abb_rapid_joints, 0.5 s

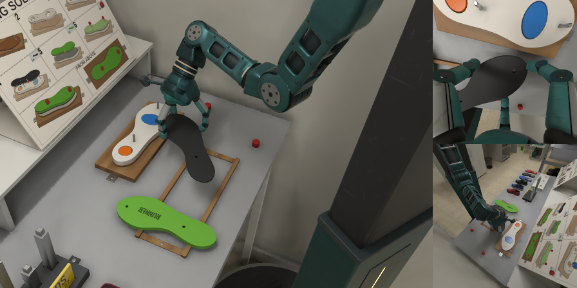R joints -10 12 82 40 -98 87, 419 130 95, -1 1 -100, 30 -95 -1, 97, tips 0 -58 153, 44 25 152, -53 30 153. Torso joints 836. Base. Camera -366 593 934, 57 -43 -71, -54 -84 8
MoveAbsJ [-9.6,11.7,82.1,40.5,-98.1,86.7], vmax, fine, tool0;
g_MoveTo 96.6;
Set_thumb [0.0,-58.0,152.7];
Set_index [44.1,25.5,152.2];
Set_middle [-52.8,30.5,152.6];
Set_torso [835.9];
Set_base [0.0,0.0,0.0];

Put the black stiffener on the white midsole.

MoveAbsJ [-8.6,12.6,81.5,39.4,-85.4,101.9], vmax, fine, tool0;
g_MoveTo 82.2;
Set_thumb [0.0,-45.9,151.8];
Set_index [32.1,15.5,150.2];
Set_middle [-38.8,18.5,152.6];
Set_base [-0.1,0.0,0.0];
